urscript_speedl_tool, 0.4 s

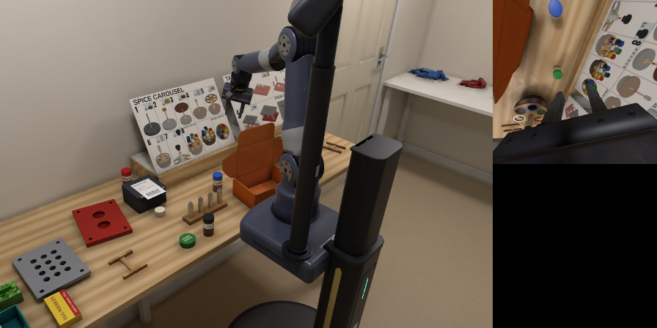R -22 625 1463, -14 95 26, -98 -17 11, 43. Base. Camera 902, 2 50 86, 100 -5 0

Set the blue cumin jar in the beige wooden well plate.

speedl(in_tool([0.215, 0.082, 0.097, 0.02, 0.22, -0.47]), a=5)
rq_move(154)
set_base([0.000, 0.000, 0.000])
